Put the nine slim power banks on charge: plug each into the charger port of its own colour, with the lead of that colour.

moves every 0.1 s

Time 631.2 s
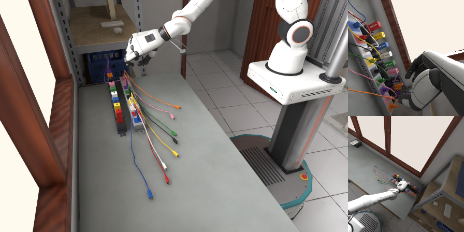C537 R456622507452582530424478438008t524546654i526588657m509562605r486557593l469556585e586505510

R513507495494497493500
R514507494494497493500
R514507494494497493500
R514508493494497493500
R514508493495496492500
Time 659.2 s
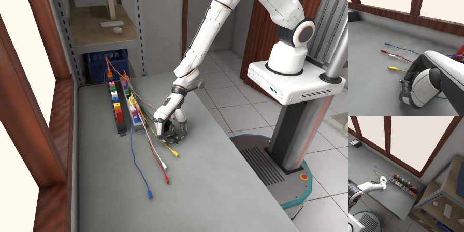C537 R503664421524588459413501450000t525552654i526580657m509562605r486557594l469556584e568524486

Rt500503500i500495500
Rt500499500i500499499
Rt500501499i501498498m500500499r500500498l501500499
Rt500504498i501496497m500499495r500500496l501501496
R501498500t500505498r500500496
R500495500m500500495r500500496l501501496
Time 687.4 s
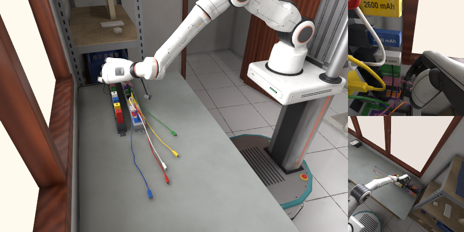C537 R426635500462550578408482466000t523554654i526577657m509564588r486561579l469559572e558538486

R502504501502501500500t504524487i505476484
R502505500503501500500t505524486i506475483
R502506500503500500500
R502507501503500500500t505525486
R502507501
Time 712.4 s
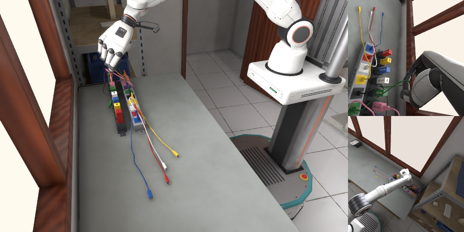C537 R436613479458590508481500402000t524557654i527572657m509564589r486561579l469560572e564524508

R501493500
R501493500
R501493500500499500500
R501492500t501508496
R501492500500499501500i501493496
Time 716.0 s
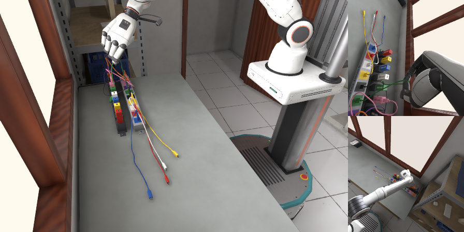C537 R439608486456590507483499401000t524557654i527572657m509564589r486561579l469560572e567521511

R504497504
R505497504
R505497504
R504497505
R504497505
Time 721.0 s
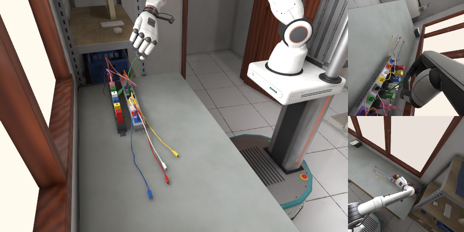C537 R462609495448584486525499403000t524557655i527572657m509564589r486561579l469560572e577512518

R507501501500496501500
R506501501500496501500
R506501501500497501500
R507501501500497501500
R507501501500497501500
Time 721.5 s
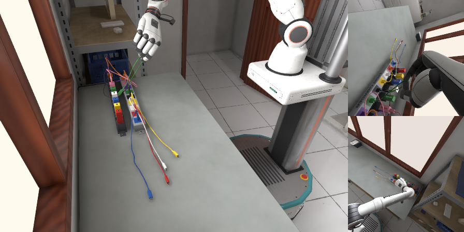C537 R464610495447583482531500405000t524557655i527572657m509564589r486561579l469560572e577512519

R506502501500496500500
R506501501500496500500
R506501501500497501500
R506501501500497501500
R506501501500496501500
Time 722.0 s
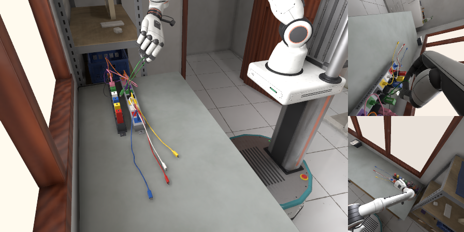C537 R467611495447582479538500407000t524557655i527572657m509564589r486561579l469560572e577512520

R505501501
hold
R501498500
hold
hold
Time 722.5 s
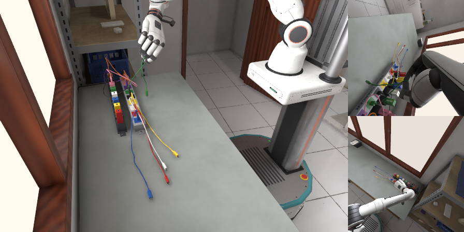C537 R468612495447582478539500408000t524557655i527572657m509564589r486561579l469560572e577513520

hold
hold
hold
hold
hold
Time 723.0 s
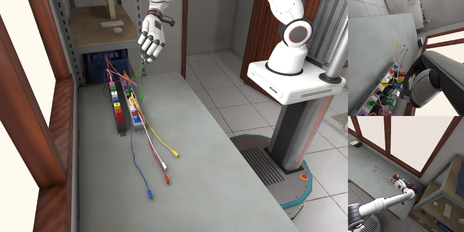C537 R468612495447582478539500408000t524557655i527572657m509564589r486561579l469560572e577513520

hold
hold
hold
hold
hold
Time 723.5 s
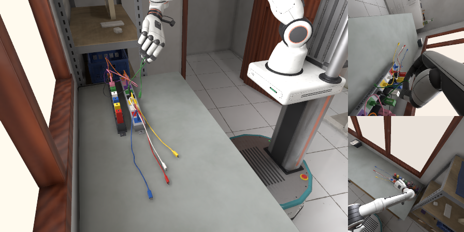C537 R468612495447582478539500408000t524557655i527572657m509564589r486561579l469560572e577513520

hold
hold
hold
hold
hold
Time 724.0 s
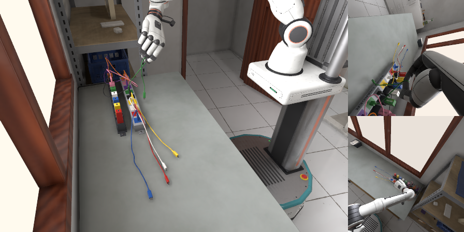C537 R468612495447582478539500408000t524557655i527572657m509564589r486561579l469560572e577513520

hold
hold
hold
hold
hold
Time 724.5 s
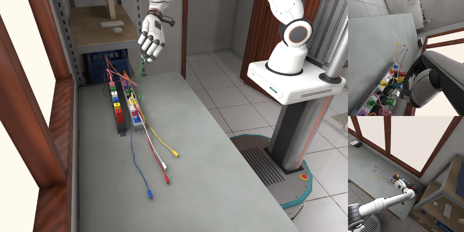C537 R468612495447582478539500408000t524557655i527572657m509564589r486561579l469560572e577513520

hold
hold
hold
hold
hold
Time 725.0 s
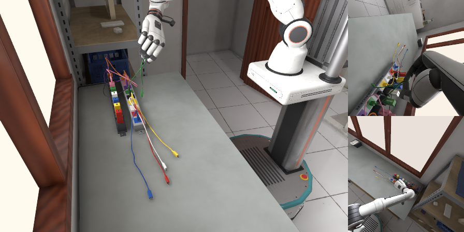C537 R468612495447582478539500408000t524557655i527572657m509564589r486561579l469560572e577513520

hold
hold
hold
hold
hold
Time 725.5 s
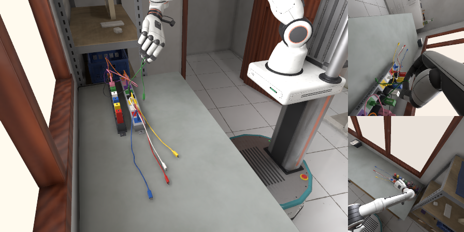C537 R468612495447582478539500408000t524557655i527572657m509564589r486561579l469560572e577513520

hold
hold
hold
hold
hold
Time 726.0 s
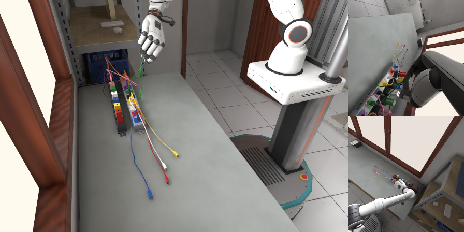C537 R468612495447582478539500408000t524557655i527572657m509564589r486561579l469560572e577513520

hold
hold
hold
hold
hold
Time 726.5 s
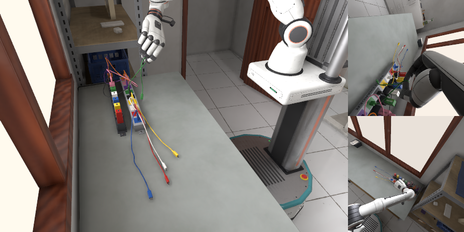C537 R468612495447582478539500408000t524557655i527572657m509564589r486561579l469560572e577513520

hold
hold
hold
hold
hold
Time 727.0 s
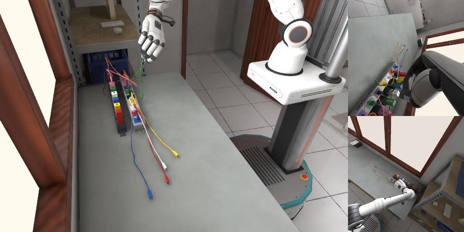C537 R468612495447582478539500408000t524557655i527572657m509564589r486561579l469560572e577513520

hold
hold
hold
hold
R505502504500501500500
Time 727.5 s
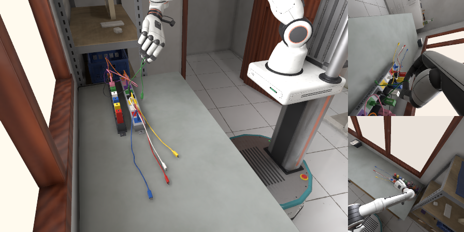C537 R468612496447582478539500408000t524557655i527572657m509564589r486561579l469560572e577513520

R509505508500503500500
R512508512500504500500
R513510514500504500500
R512511515500505500500
R510511515500505500500
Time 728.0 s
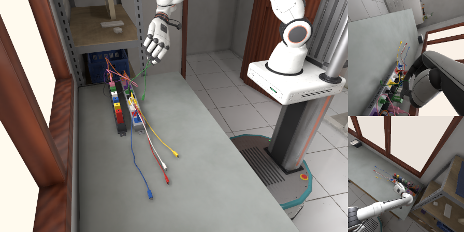C537 R473617503445582482531500405000t524557655i527572657m509564589r486561579l469560572e580510522

R508512516500504500500
R506513517501504500500
R504513518501504500500
R504512518500504500500
R503513518500504500500
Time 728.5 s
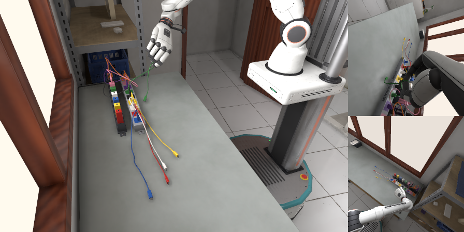C537 R475625512444582486524500403000t524557654i527572657m509564589r486561579l469560572e580511525

R501513518500504500500
R499515518501504500500
R497516519501504500500
R496516519500504500500
R495515519500504500500
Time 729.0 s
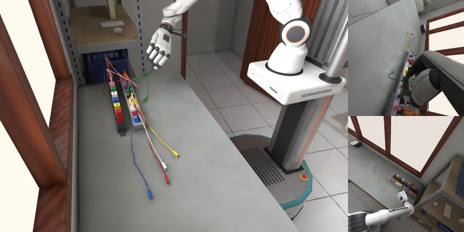C537 R473633523444582490517500402000t524557654i527572657m509564589r486561579l469560572e577515530

R494516519500504500500
R493516518501504500500
R490516516501504500500
R488515514500504501500
R486515514500504501500
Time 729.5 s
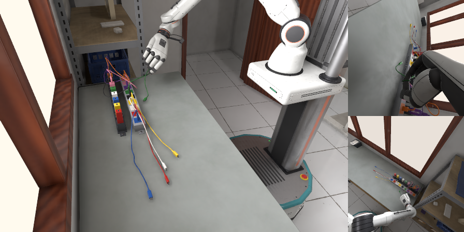C537 R468643532443582494510499401000t524557654i527572657m509564589r486561579l469560572e571522535

R486514513501504501500
R488512511501504501500
R490509509
R495504505500502500500
hold
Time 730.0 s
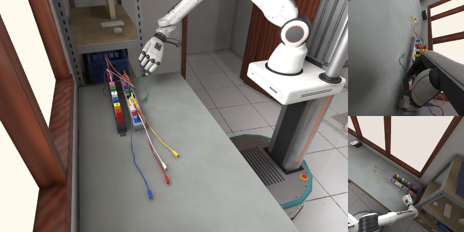C537 R462648537443582497505500400000t524557654i527572657m509564589r486561579l469560572e567529538

hold
hold
hold
hold
R498506501
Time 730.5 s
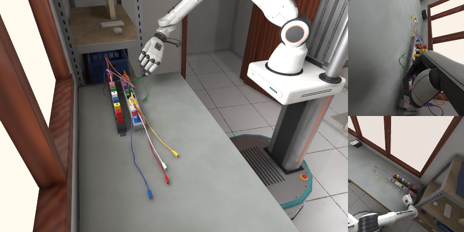C537 R462648537443582497505500400000t524557654i527572657m509564589r486561579l469560572e567529538

R494513502
R494515503
R496511502
R498505501t501501498i500500498m500500503r500499502l501499502
R500501500t500490500i498513500m500499506r500497509l502497507
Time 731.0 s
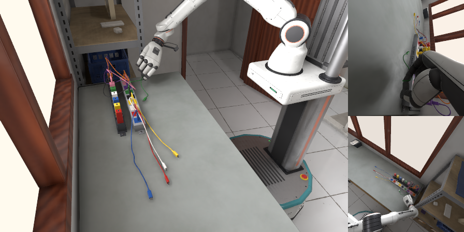C537 R459655538443582497505500400000t524556654i527574656m509564591r486560581l469559574e564535540

Rt500482502i497522500m500496511l501497510
Rt500483501i497521500m500498511r500498510l501498508
Ri499511500m500500508r500499507l500499506
Rt500497499i500503500m500501505r500500503l500500502
Rr500500502l500500501
R501498500
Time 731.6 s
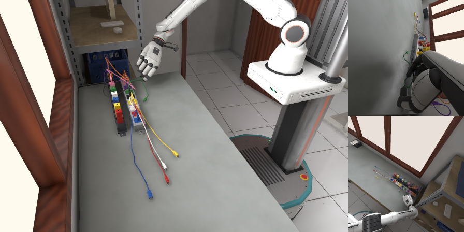C537 R459655538443582497505500400020t524538654i524596656m509562605r486557593l470556584e564535540

R501493500
R501487499
R501482499
R501481499
R501487500
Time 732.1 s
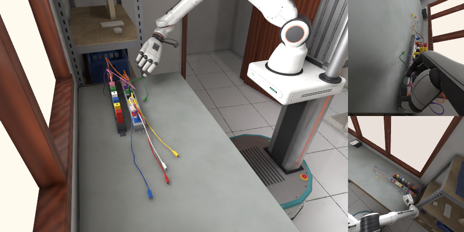C537 R459648538443582497505500400020t524538654i524596656m509562605r486557594l470556585e566531539

hold
hold
hold
hold
R509497499
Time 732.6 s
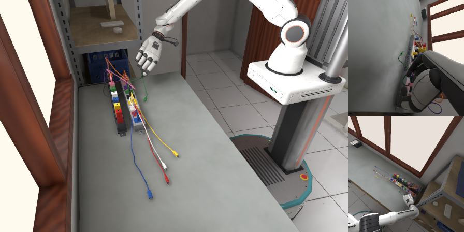C537 R459647538443582497505500400020t524538654i524596656m509562605r486557594l470556585e566531539

R516495498499499500500t500503500i500498500
R519494495494500500500t500505500i500495500
R517496491489502500500
R511499489485502499500i500495500
R505501488483502499500i500495500
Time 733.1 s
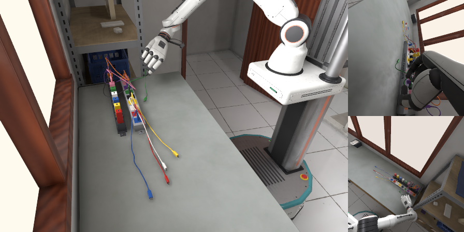C537 R467645534443581484503483402012t524543654i525590656m509562605r486557594l470556585e569528541

R502502489482503500500t500501500
R501502489482503500500t500502500i500498500
R501503488482502500500t501500500
R500504488482502500500t501503499i501496499m500500498r500500497l500500498
R497507488483502500500t501506498i501493497m500499495r500500496l501500496
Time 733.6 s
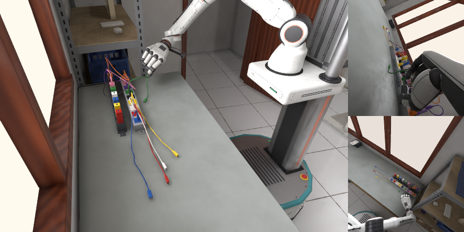C537 R467647526443573462497452412007t525545654i525586656m509561604r486557592l470556583e564538546

R495510487484502500500t500507498i501492497r500500496l501501496
R494510487487501500500m500500495r500500496l501501496
R494509490491501500500t500501500i500499500m500500495r500500496l501501497
Ri500500502m500500496r500500496l500501497
R500501498t500499501m500500496r500501496l500501497
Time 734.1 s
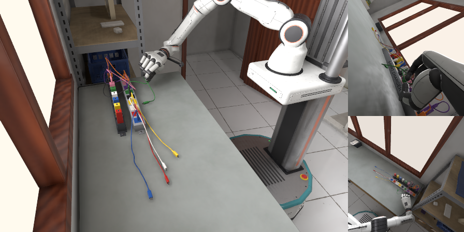C537 R464651521442566452496438421000t525550653i526580655m509561596r486557586l470557577e559550548

R502499499499500501500t500497502i499506502m500500506r500500504l500499503
Rt500496502i499507501
R501499500500500500500l500499504
Rm499500503r499500503l500500502
Rm499501503r499500503l500500503
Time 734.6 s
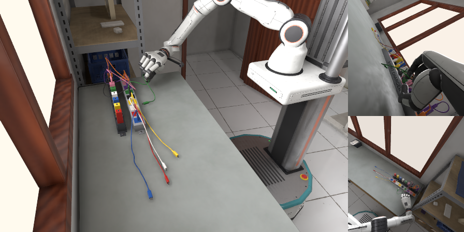C537 R464651521442565451496438422006t525546655i525587656m509560603r486557591l470556582e559550548

Rr500500503
R502497499t499496500i499504500m500501502
R503493497t499495500i499505500l501499501
R504489496t500496500
R504487495
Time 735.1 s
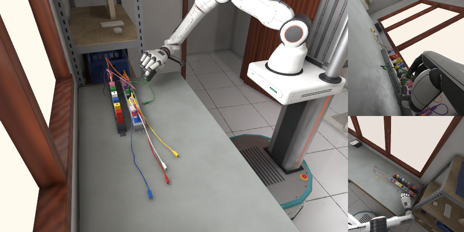C537 R465648520442565452496438422014t524541655i524592657m509562605r486557594l470555584e560548547

R505487495
R505486494
R505485494
R505486494
R504490496
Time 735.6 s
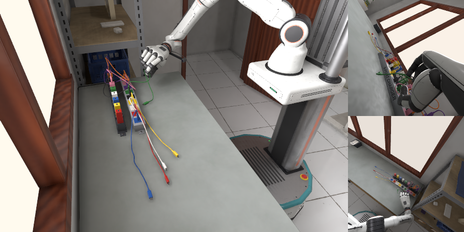C537 R467641517442565452496438421014t524541655i524592657m509562605r486557594l470555584e562541545

hold
hold
hold
hold
R501502503504498499500t499496500i499504500
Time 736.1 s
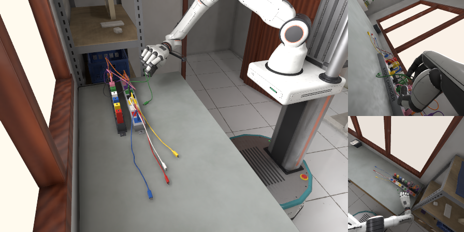C537 R467641517442566452496439421015t524541655i524593657m509562605r486557594l470555584e563540545

R501505507509497498500t499492501i499507500
R501507510513496497500t499493500
R501509512516495496500
R501509513517495495500
R501509513517495495500
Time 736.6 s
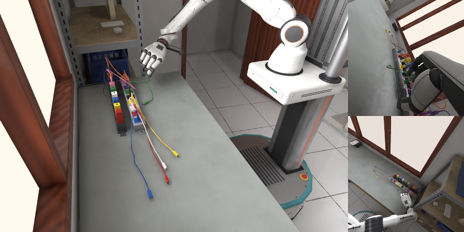C537 R467647524451580466500461408026t523534655i523599657m509562605r486557594l470555584e563538544

R501510513517495496500t498494507i498506507
R501512514516495496500t496493511i498505509
R501512514515496496500t497495509i498506508
R501513513513497497500t498499502
R501513512512497498500t499500500i500501501
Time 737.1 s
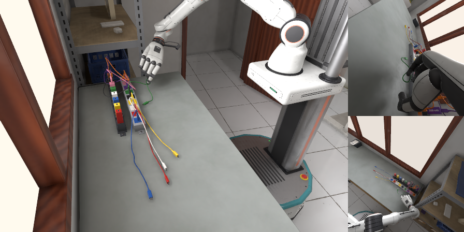C537 R467654532459589483506485401036t520527665i521607667m509562605r486557594l470555584e562538541

R502513512511497497500
R501511511510498497500t502499501
R501509508508498498500
R501504504
R501500501502499500500
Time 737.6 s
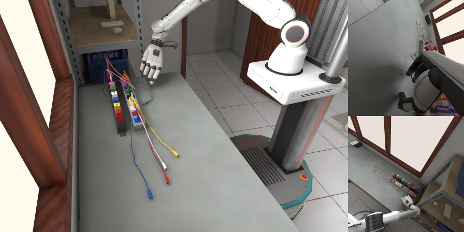C537 R468661538463593495510499401037t521526666i521607667m509562605r486557594l470555584e561539540

R501498500501500500500
hold
R501499499
R502499499t501502495i501497495
R509496501t501504495i500499500
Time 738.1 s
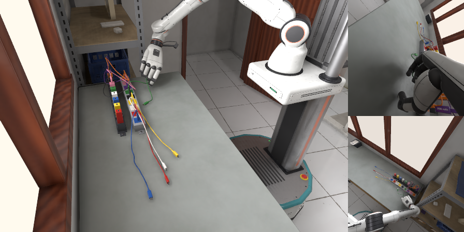C537 R468660538463593496510500401034t522528663i522605664m509562605r486557594l470555584e561539540

R517493503499500501500t500504499i500497499m500500498r500501498l500501499
R522490503496503501500t501503493i502496492m500501500r499500500l500500501
R523488500493506502500t502508493i503491491m500500501l500500501
R518488496489509503500t502509494i502491494m500500501r500500501
R512490492487511503500t501508498
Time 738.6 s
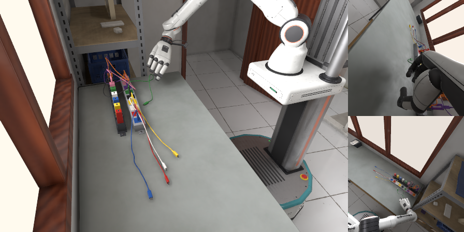C537 R478655538458590489500488401018t524538655i524595656m509562605r486557594l470555585e568530542

R509492490486511503500i500495500
R508491490486511504500i500495500
R507491490486512504500t500501500
R506493488486512504500t500502500
R502495485486511505500t500503500i500498500
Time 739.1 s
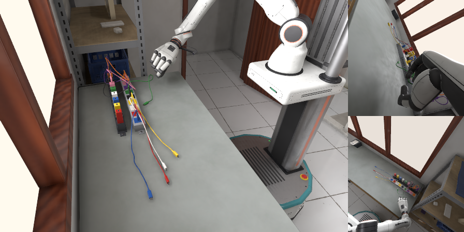C537 R481651532449584478481465408012t524542654i525590656m509562605r486557594l470555585e572527544

R497497482486511505500t500499500l500500499
R495499480486511505500t501502499i501495498m500500497r500500497l500500497
R494499478486511505500t500499500i500499500m500500501r499500500l501500500
R494499477485511505500t500503499i500497499m500500499r500500499l501500499
R494499477486511505500t500501501i500501501m500500502r500500502l500500501
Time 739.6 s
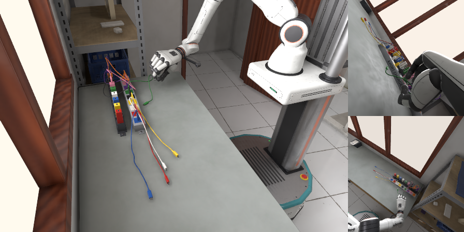C537 R477649520436571470466439428008t524545654i525587656m509561604r486557593l470555583e569530543

R495500480488510504500r500500501l500500501
R496500484490508503500
R498500491494505502500
hold
R501499499
